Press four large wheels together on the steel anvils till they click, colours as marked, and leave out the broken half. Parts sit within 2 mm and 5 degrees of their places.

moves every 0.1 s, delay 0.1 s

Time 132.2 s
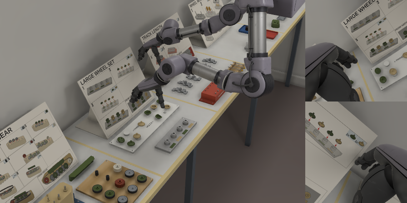C533 R499766761500600500413500550096t515488623i526605624m505606625r484606622l460602603e588687720 L498746634500600500587500450096t515512623i526395624m505394625r484394622l460398603e590695583

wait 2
Lr501511501l500502501
Lr504542494l505524507
Lr505563467l511553495
Lr503549448l512559467
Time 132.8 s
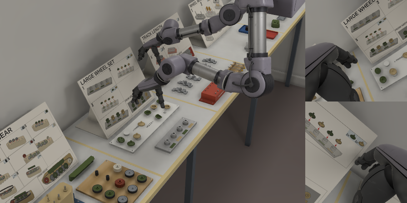C533 R499766761500600500413500550096t515488623i526605624m505606625r484606622l460602603e588687720 L498746634500600500587500450096t515512623i526395624m505394625r486412622l462405607e590695583

Lr501520458l507536454
Lr500503480l501509467
Lr500501493l499499486
Lr500500495l500499494
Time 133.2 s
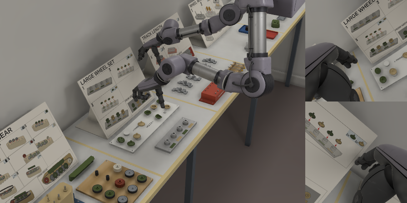C533 R499766761500600500413500550096t515488623i526605624m505606625r484606622l460602603e588687720 L498746634500600500587500450096t515512623i526395624m505394625r489460571l473463566e590695583

B498497495
B493490482
B485480464
B478471449
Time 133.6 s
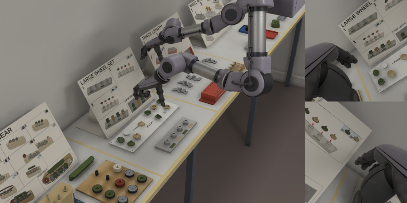C533 R502766764500600500415500552096t515488623i526605624m505606625r484606622l460602603e591687721 L499746637500600500585500448096t515512623i526395624m505394625r489460566l473462560e590695584

B473465438
B471462433
B470462431
B472465437
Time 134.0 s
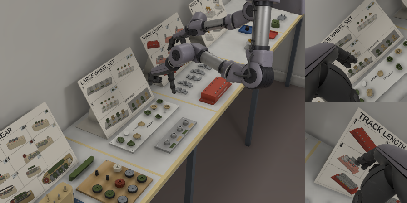C533 R542766793500600500426500567096t515488623i526605624m505606625r484606622l460602603e616687732 L515746669500600500574500433096t515512623i526395624m505394625r489460566l473462560e593695597

B478472449
B485480464
B492490482
hold
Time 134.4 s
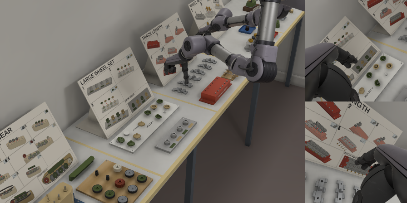C533 R574766807500600500436500577096t515488623i526605624m505606625r484606622l460602603e642687737 L530747688500600500564500423096t515512623i526395624m505394625r489460566l473462560e598695608

hold
hold
hold
hold
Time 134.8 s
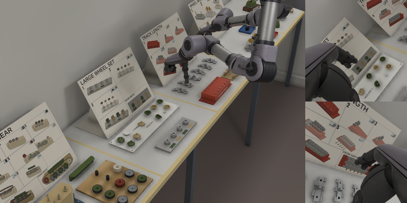C533 R574766807500600500436500577096t515488623i526605624m505606625r484606622l460602603e643687737 L529746688500600500564500423096t515512623i526395624m505394625r489460566l473462560e598695608

hold
R498493507501500501500 L497501498500497500500t500498501i500502501m500502500
R495486514503501502500 L492503494500494500500t500495501i499505501m500506500
R493479520504501503500 L485505490500489501500t500492501i499508501m500509500
R492477521504501503500 L479506485500484501500t500490501i499510500m500510500
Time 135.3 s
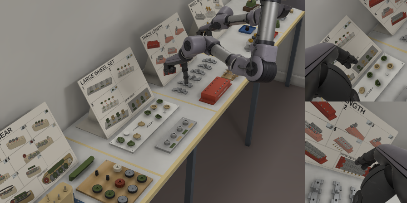C533 R573764810499600502437498577096t515488623i526605624m505606625r484606622l460602603e643686738 L528747687500600500567500426096t515510624i526397625m505396625r489460566l473462560e597695607

R492473525505501503500 L473509480500481501500t500489500i499510500m500510500
R491471525506501503500 L467511477500481501500t500489500i499510500m500511500
R491468527506502504500 L463513474500481501500t500489500i499510500m500511500
R492467527506502504500 L463512474500481501500t500490500i499510500m500511500
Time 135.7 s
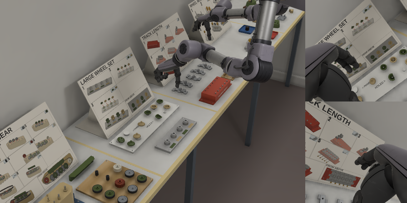C533 R569753820494599509438489578096t515488623i526605624m505606625r484606622l460602603e641684742 L517751679499600500583501445071t515496624i524411626m505410625r489460566l473462560e592693606

R493466527506501504500 L463512474500481501500t500489500i499510500m500511500
R493464526506501504500 L462513472500481501500t500496500i500501500m500502500
R493465524506501504500 L462513473500481501500t501484498i499507499m500507498r500500498l500500498
R494466523506502504500 L463512474500480501500t500501500i500503500m500502500r500500501l500500499
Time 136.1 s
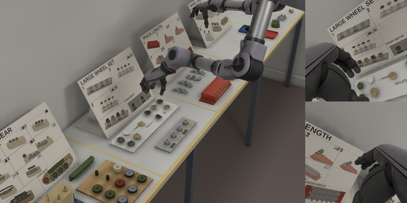C533 R566738832489598518441479578096t515488623i526605624m505606625r484606622l460602603e640681747 L501756668499600500595501469048t515485625i523422626m505422625r489460566l473462560e584691606

R495468521505502504500 L467511477500480501500t499500500m500503500r500500501
R496471519504501503500 L471509480499481502500m500500501r500500501l500500501
R497475516504501503500 L475508482499481501500
R498478513504501503500 L478508485500481501500
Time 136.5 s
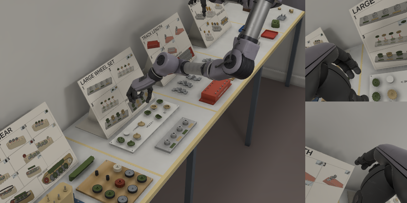C533 R564726840484596524443471577096t515488623i526605624m505606625r484606622l460602603e639678750 L489760659498600500600502494042t515482624i523425626m505425625r489460566l473462559e577691611

R499488506 L483506488500481501500
R500496502501500500500 L487505490499482501500
R500500501 L491503494499486501500
L495502496500491501500
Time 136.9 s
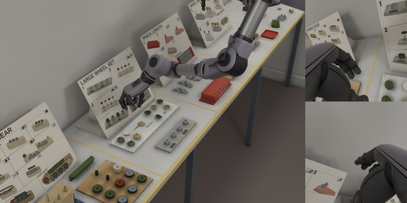C533 R563719844482594529445466576096t515488623i526605624m505606625r484606622l460602603e638677752 L480763653497600500598503521042t515482624i523424626m505425625r489460566l473462559e573693618

R500500500 L497502498500495500500
L499501499
hold
hold
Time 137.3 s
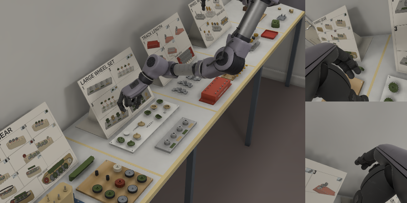C533 R563719845482594529445466576096t515488623i526605624m505606625r484606622l460602603e638677752 L478764651497600499594503533042t515482624i523425626m505425625r489460566l473462559e572693621

hold
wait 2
R499500500
hold
hold
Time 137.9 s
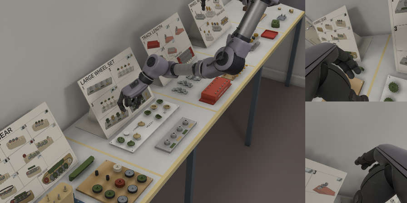C533 R563719845482594529445466576096t515488623i526605624m505606625r484606622l460602603e638677752 L478764651497600499594503533042t515482624i523425626m505425625r489460566l473462559e572693621

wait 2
R500503500e500504500 L500503500e500503500
R500509500e500510500 L500509500e500509500
R500516499e500516500 L500516500e500516500
R500521500e500520500 L500521500e500520501
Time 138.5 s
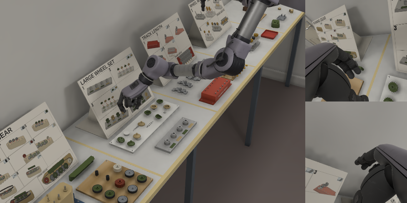C533 R563721845482594529445466576096t515488623i526605624m505606625r484606622l460602603e638678752 L478766651497600499594503533042t515482624i523425626m505425625r489460566l473462559e572695621

R500526500e500522501 L500525500e500523503
R500528500e501522501 L500527500e501524503
R500525500e500522500 L500525500e501523502
R500521500e500522500 L500522500e501522500
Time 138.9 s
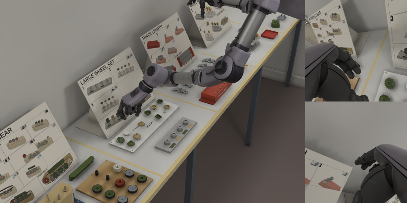C533 R563731844482594529445466576096t515488623i526605624m505606625r484606622l460602603e638687752 L478776652497600499594503533042t515482624i523425626m505425625r489460566l473462559e572704622

R500520500e500522500 L500520500e501521500
R500522500e500521500 L500521500e500521500
R500522500e500522500 L500522500e500522500
R500521500e500522500 L500522500e500522500
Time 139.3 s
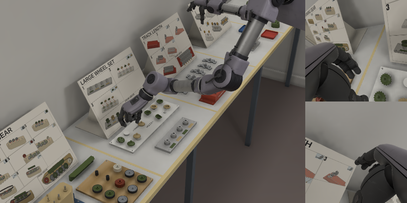C533 R563740844482594529445466576096t515488623i526605624m505606625r484606622l460602603e638696752 L478785651497600499594503533042t515482624i523424626m505425625r489460566l473462559e572713622

R500520500e500522500 L500520500e500521499
R500522500e500522500 L500521500e500522500
R500523500e500522500 L500522500e500522500
R500522500e500522500 L500522500e500522500
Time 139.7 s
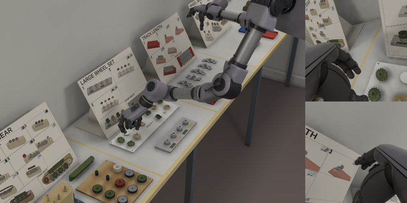C533 R563749844482594529445466576096t515488623i526605624m505606625r484606622l460602603e638705752 L478794652497600499594503533042t515482624i523425626m505425625r489460566l473462559e572722622

R500520500e500522500 L500521500e500522499
R500517500e500522499 L500518500e500521497
R500512500e500518499 L500512500e500517496
hold
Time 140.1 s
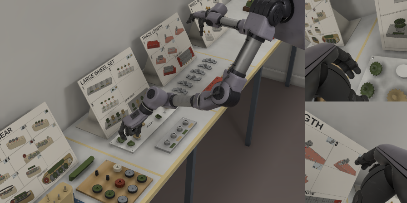C533 R563757844482594529445466576096t515488623i526605624m505606625r484606622l460602603e638714752 L478802652497600499595503533042t515482624i523425626m505425625r489460566l473462559e572731622

hold
hold
hold
hold
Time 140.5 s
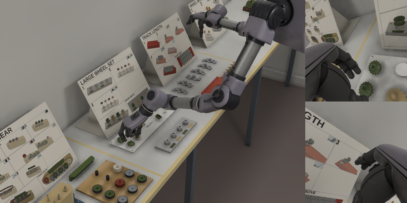C533 R563759844482594529445466576096t515488623i526605624m505606625r484606622l460602603e638717752 L478804652497600499595503533042t515482624i523425626m505425625r489460566l473462559e572733621

L500505499
L500510499
L500514499
L500516500
